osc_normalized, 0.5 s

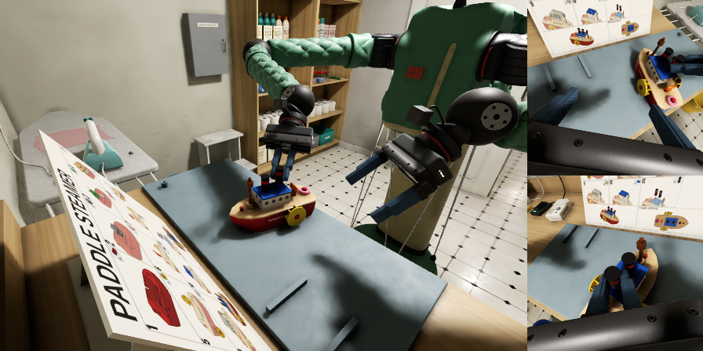R 893 53 1020, 65 47 -60, 58 -82 -1, 17. L 854 241 1047, 61 -42 -67, -56 -83 0, 110. Camera 1235 442 1300, -53 -70 -48, -80 60 1

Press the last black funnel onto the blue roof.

[0.006, 0.003, -0.069, 0.000, 0.000, 0.000, 1.00, 0.000, 0.001, 0.000, 0.000, 0.000, 0.000, -1.00]
